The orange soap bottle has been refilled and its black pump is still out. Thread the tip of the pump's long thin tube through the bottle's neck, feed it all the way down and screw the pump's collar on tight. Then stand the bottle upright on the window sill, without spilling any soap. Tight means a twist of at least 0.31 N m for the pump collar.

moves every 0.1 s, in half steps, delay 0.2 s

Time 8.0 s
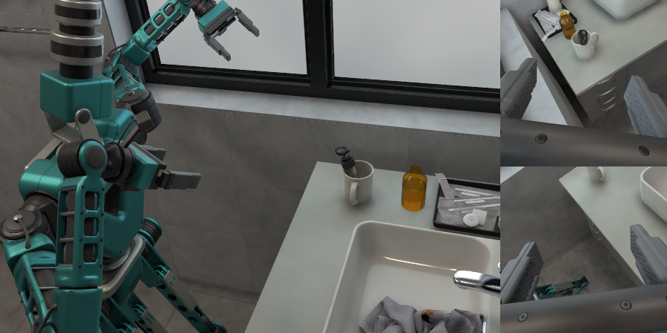C537 R447663466554560559569508428094e409682382 L475673608563547438422534446094e382689625

hold
L509506492499498501500
L525514480499494501496
L545524463497488503500
L561532448494482505500
L572536442493480507500
L573540441494478505495
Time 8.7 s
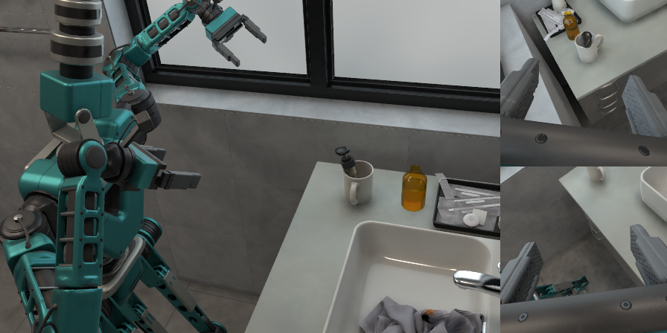C537 R447663466554560559569508428094e409682382 L482677602566547441426531441090e383689625

L573540441494478505500
L573538441494480505500
L574540442495480507500e559458512
L574540442495478507495e566458511
L573538441494478505500e578456506
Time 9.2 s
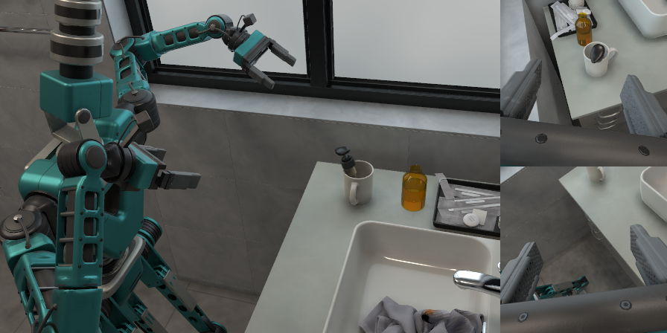C537 R447663466554560559569508428094e409682382 L502687586573548452437523426085e390680628

L572538439491478505500e591472503
L572540439493478507500
L573540441494480505495
L574538442494478505500
L574538442494478505497
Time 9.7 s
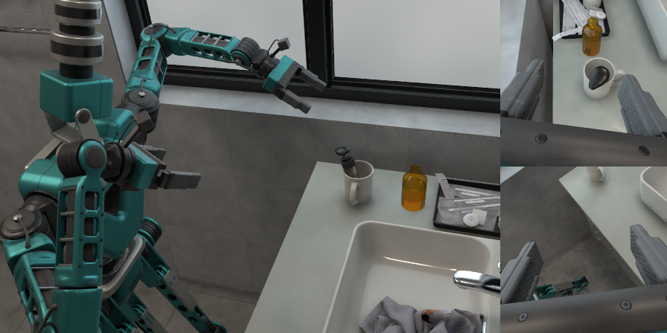C537 R447663466554560559569508428094e409682382 L521698570578551464451515414076e413673629

L574538442494478505500
L573538444494478505500
L573538444494478505500
L574540442494478505495
L574540442494478505500
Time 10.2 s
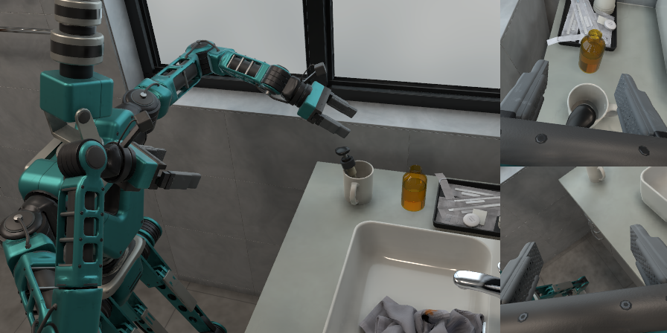C537 R447663466554560559569508428094e409682382 L541709554581554477468507406072e444685622

L572540442494476505500e581538420
L563534450494480505500
L549524462496486504500
L528516478499490501500
hold
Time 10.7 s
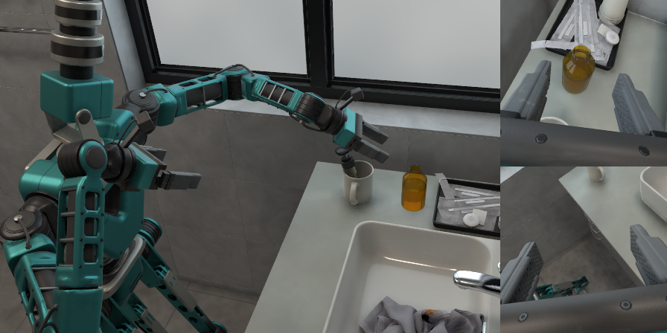C537 R447663466554560559569508428094e409682382 L560719539581557488486500401067e466697602

hold
hold
L501500501
L504504502500500500493
L517514504
L531526505500500500487
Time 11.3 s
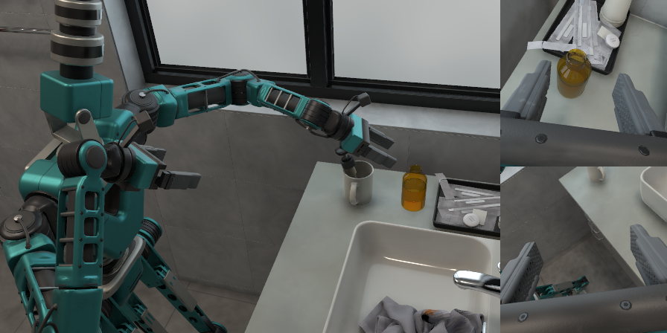C537 R447663466554560559569508428094e409682382 L562721537582557491489500401067e470699597

L546540504
L555546502500500500497
L554542500
L546532497500500500496
L531522496
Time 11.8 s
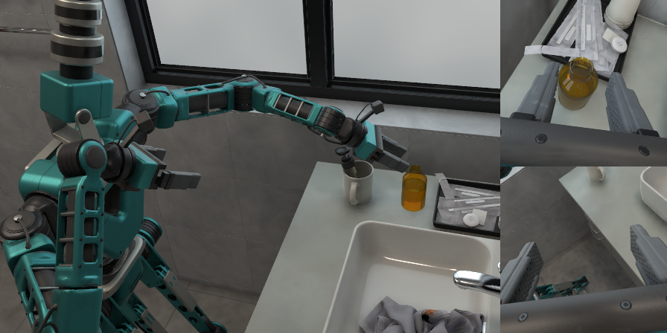C537 R447663466554560559569508428094e409682382 L571729538581557491489500401051e472702592

L520512498
L510506499
hold
hold
L500500500500500500460
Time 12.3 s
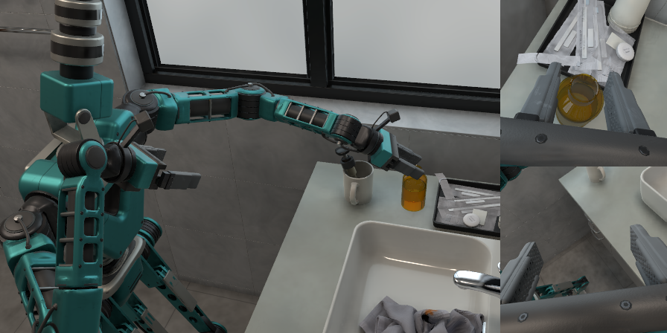C537 R447663466554560559569508428094e409682382 L579734537581557491489500401047e475704585

L499500501500500500460
L500500500500500500460
L500500500500500500461
hold
hold
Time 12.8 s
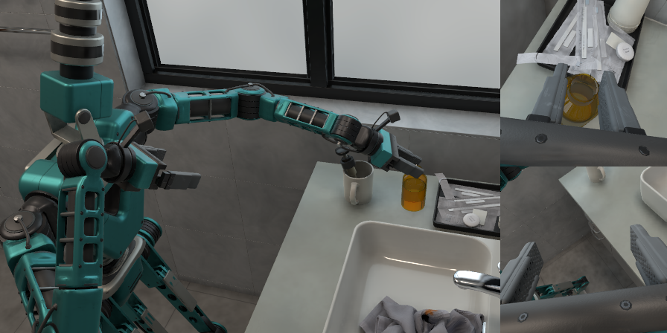C537 R447663466554560559569508428094e409682382 L579734537581557491489500401031e475704585

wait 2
L499486499
L492476494
L467472478500506500500
L440478462500512500500
L422488451499514499500
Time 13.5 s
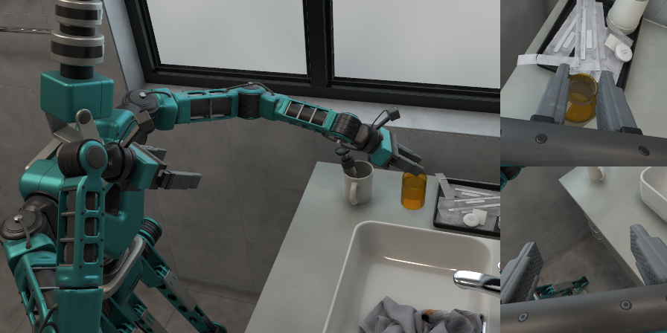C537 R447663466554560559569508428094e409682382 L579732536581557491489500401031e475703586

L414496442499516499500e483500529
L409498439500518500500e486498523
L407498441500520500500e488500519
L407500441500520500500e489504515
L409500439500518500500e492506509
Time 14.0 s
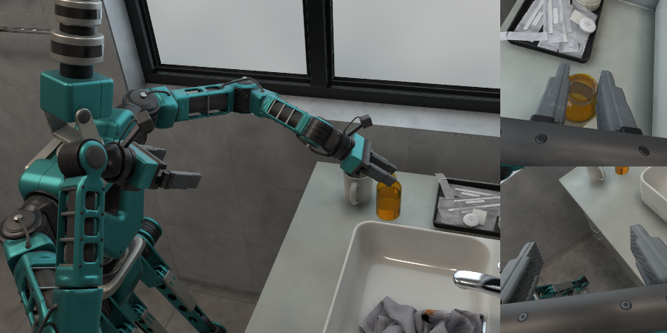C537 R447663466554560559569509428094e409682382 L558729523580557480475500403031e471703593

L409500439500518500500e497504503
L409498439500518500500
L407500441500518500500
L407500441499520501500
L407500441499520501500
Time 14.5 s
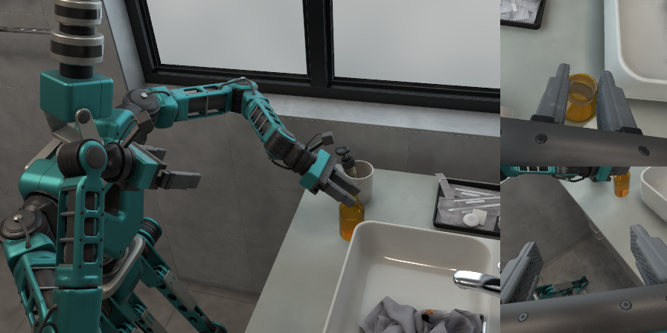C537 R447663466554560559569508428094e409682382 L533729507575557467459500409031e469704595

L410498441500518500500
L411500442500518500500
L420504448500516500500e512516465
L447514467500510500500e507514475
L477520486e501512489
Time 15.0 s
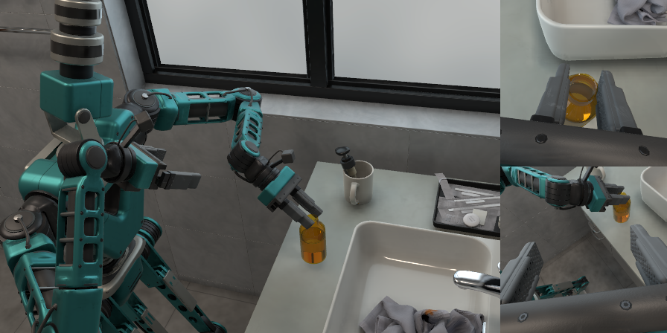C537 R447663466554560559569508428094e409682382 L508729491568557454444500417031e471709589

L493522495
L497516497
hold
hold
hold
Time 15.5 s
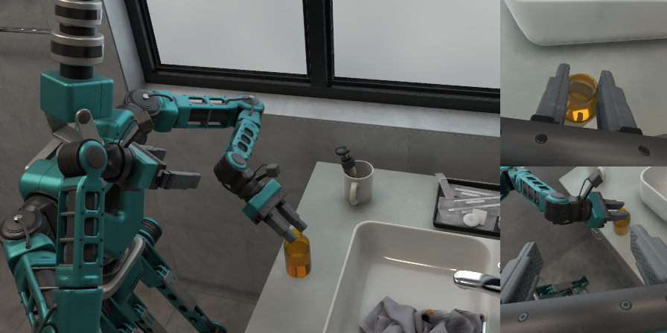C537 R447663466554560559569508428094e409682382 L500734486566557451440500420031e472712585

L500500500500500500521
hold
hold
hold
hold
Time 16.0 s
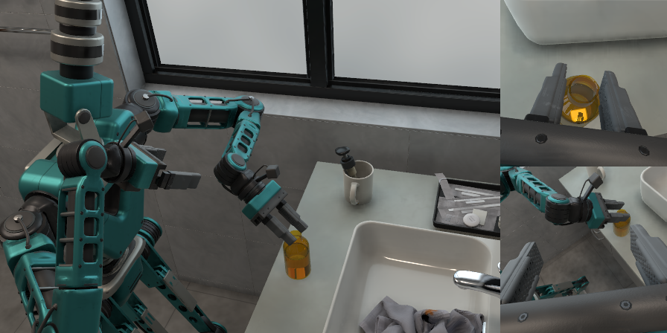C537 R447663466554560559569508428094e409682382 L500734486565557451440500420041e472712585

hold
R508508501 L494490505
R521524503502502496500 L487472512
R538546504505504493500 L480454523
R554566503505504490500 L475440535503502500500
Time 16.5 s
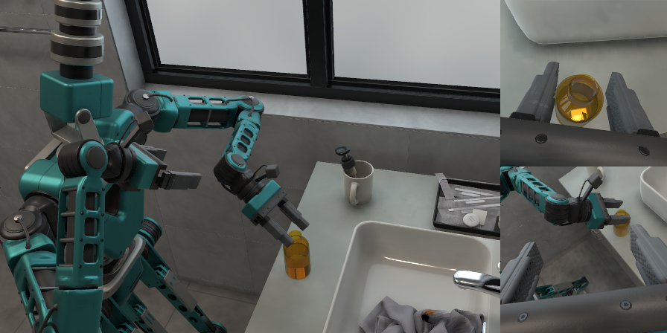C537 R447663466554560559569508428094e409682382 L500733486565557451440500420052e472712586

R563576505505506490500 L488444550510508502503
R566578505505506490500 L514466567518514505500
R565578507506506489500 L538486582525516507504
R563580508506506489500 L547494589527518506500
R559582509505506488500 L551498591528520507500
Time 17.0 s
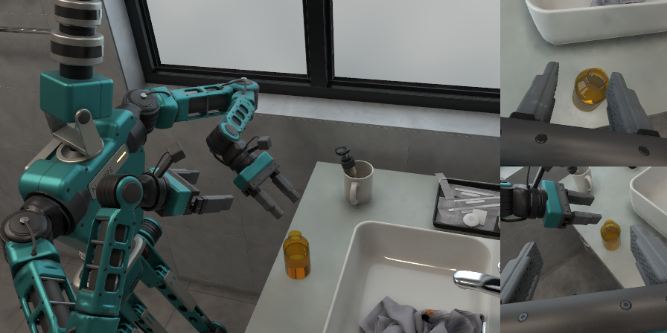C537 R462681467561553559567506426094e407698382 L497721498562562452436505424055e469702596

R553584512505506488500 L551500591528520507500
R546586516506506489500 L553498590528520507505e467464535
R540588518506508489500 L552498592528520507500
R534590520505508488500 L552498592528522507500
R527592524507506486500 L552500592531522508500
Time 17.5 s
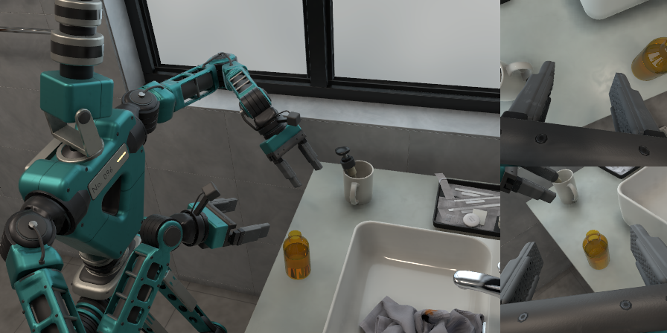C537 R477704471569543558563503423094e402717387 L511720523549578460422518439061e457690612

R523594525507506486500 L552498592531520508504
R521594527508508488500 L551498591529520506500
R517582522506508489500 L546498582525518504500
R513564518503504492500 L536498565520514504500
R508540512502502496500 L522498540514508504500
